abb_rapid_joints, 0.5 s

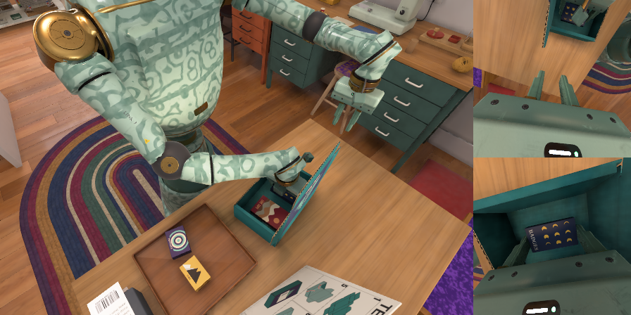R joints 50 2 -61 60 75 -91 -17, 486 20 22, 0 22 -98, 100 0 0, 88. L joints 68 30 -54 83 115 -130 0, 534 189 234, 0 -10 -99, -100 -1 1, 30. Torso joints 393. Base. Camera 630 -404 746, -39 47 -79, 77 63 0
T_ROB_R: MoveAbsJ [49.7,1.7,-60.9,59.8,74.9,-91.2,-16.5], vmax, fine, tool0;
T_ROB_R: g_MoveTo 87.8;
T_ROB_L: MoveAbsJ [67.9,29.8,-53.9,83.0,115.0,-130.0,0.4], vmax, fine, tool0;
T_ROB_L: g_MoveTo 30.2;
Set_torso [392.8];
Set_base [0.0,0.0,0.0];

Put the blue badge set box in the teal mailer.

T_ROB_R: MoveAbsJ [49.7,1.8,-60.9,59.9,74.9,-91.2,-16.5], vmax, fine, tool0;
T_ROB_R: g_MoveTo 97.8;
T_ROB_L: MoveAbsJ [67.9,29.9,-53.9,83.1,115.0,-130.0,0.4], vmax, fine, tool0;
